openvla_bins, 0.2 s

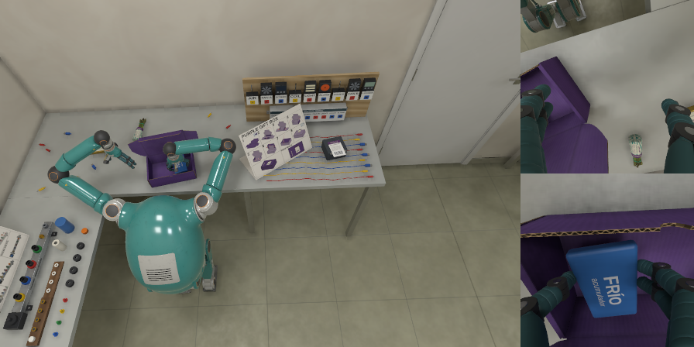R -473 -41 1933, -1 37 93, -97 21 -10, 70, tips 0 -45 145, 12 41 147, -12 44 147. L -766 -64 1816, 3 47 88, -96 -24 16, 126, tips 0 75 145, 12 -74 146, -12 -74 146. Base. Camera 1646, -4 -55 -83

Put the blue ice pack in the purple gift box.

128 138 145 128 128 128 112 128 128 128 128 128 128 128 128 128 128 128 128 128 128 128 255 128 128 128 128 128 128 128 128 128 128 128 128
